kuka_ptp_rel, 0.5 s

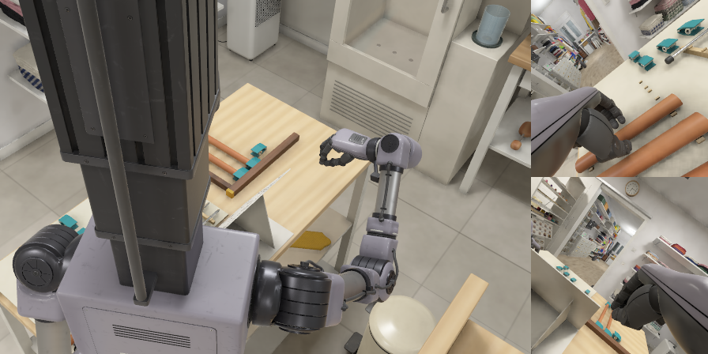R joints 39 27 88 87 -90 -49, 602 -250 1143, 17 47 -87, 30 81 50, 0, tips 13 40 124, 21 50 125, 5 49 125, -12 41 60, -27 39 55. L joints -28 -1 116 -34 -71 66, 279 356 834, 0 0 -100, -50 -87 0, 29, tips 15 -25 125, 22 -69 125, 5 -69 125, -11 -40 66, -27 -38 60. Torso joints 533. Base. Camera -510 -199 2231, 68 6 -73, 15 -99 5

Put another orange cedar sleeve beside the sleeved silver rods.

R: GRIP(0.1)
L: PTP_REL {A1 0.06, A2 0.05, A3 -1.26, A4 -0.33, A5 1.14, A6 0.86}
L: GRIP(24.6)
L: SET_thumb({thumb_x -0.1, thumb_y -4.0, thumb_z -0.5})
L: SET_index({index_x 0.1, index_y 3.2, index_z 0.0})
L: SET_middle({middle_x 0.0, middle_y 4.2, middle_z -0.1})
